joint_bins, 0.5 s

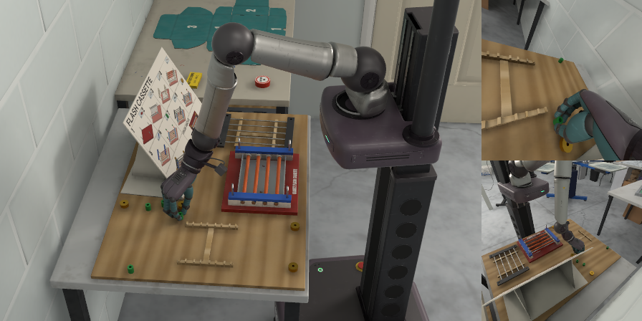R joints -6 71 -16 98 -57 -39 30, 551 29 31, 0 0 -100, 82 58 0, 6, tips 14 37 124, 24 59 126, 6 57 125, -10 40 64, -21 39 58. Torso joints 800. Base. Camera 482 1424 1345, -6 -77 -63, -100 9 -1

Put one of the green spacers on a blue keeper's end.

128 120 128 132 123 130 132 0 128 128 128 128 127 127 128 128 128 128 128 125 129 128 126 128 128 128 128
